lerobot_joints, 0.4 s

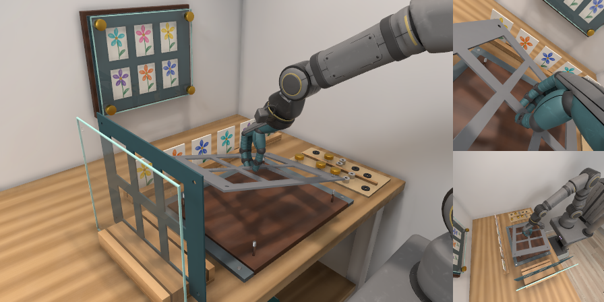R joints 13 5 18 118 -2 28 21, 474 55 121, -13 20 -97, 97 -19 -17, 10, tips 12 28 104, 18 50 105, 3 51 106. Torso joints 531. Base. Camera 7 580 511, 64 -62 -45, -68 -73 2
{"j1.pos": 12.7, "j2.pos": 4.9, "j3.pos": 17.5, "j4.pos": 118.2, "j5.pos": -2.3, "j6.pos": 28.5, "j7.pos": 21.0, "grip.pos": 12, "thumb_x.pos": 11.8, "thumb_y.pos": 28.0, "thumb_z.pos": 104.4, "index_x.pos": 17.7, "index_y.pos": 50.2, "index_z.pos": 105.0, "middle_x.pos": 3.3, "middle_y.pos": 50.5, "middle_z.pos": 106.2, "t1.pos": 531.1, "forward.pos": 0.0, "left.pos": 0.0, "turn_left.pos": 0.0}

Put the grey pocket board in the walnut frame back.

{"j1.pos": 11.9, "j2.pos": 5.1, "j3.pos": 15.0, "j4.pos": 128.5, "j5.pos": -14.7, "j6.pos": 10.9, "j7.pos": 16.0, "grip.pos": 0, "thumb_x.pos": 13.1, "thumb_y.pos": 41.2, "thumb_z.pos": 100.3, "index_x.pos": 16.8, "index_y.pos": 42.8, "index_z.pos": 102.7, "middle_x.pos": 3.4, "middle_y.pos": 43.8, "middle_z.pos": 103.3, "t1.pos": 531.1, "forward.pos": 0.0, "left.pos": 0.0, "turn_left.pos": 0.0}
